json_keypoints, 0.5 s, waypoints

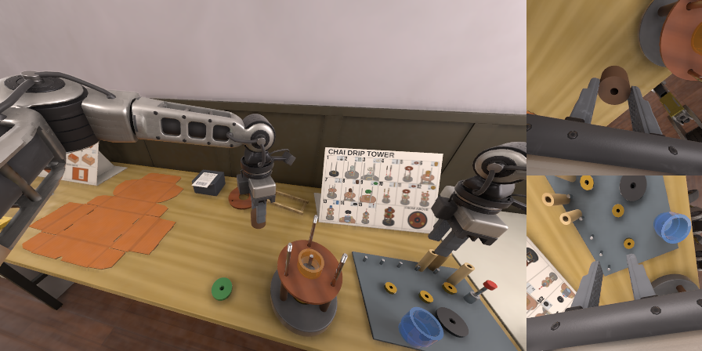R 460 -320 202, 0 -1 -100, -98 18 0, 33. L 445 102 226, 0 0 -100, -87 -50 -1, 38. Base. Camera 127 19 550, 82 18 -54, 21 -98 0
{"right": {"points": [459.6, -319.3, 322.2, 485.6, -324.6, 202.2, 433.9, -315.2, 202.1]}, "left": {"points": [444.6, 101.6, 345.7, 419.8, 87.7, 225.6, 470.4, 116.5, 225.9]}, "base": [0.0, 0.0, 0.000]}

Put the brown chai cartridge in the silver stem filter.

{"right": {"points": [459.6, -319.4, 322.3, 485.6, -324.7, 202.3, 433.9, -315.3, 202.2]}, "left": {"points": [373.8, -36.5, 434.6, 349.2, -49.7, 314.7, 397.4, -22.8, 314.5]}, "base": [0.3, -0.1, 0.000]}
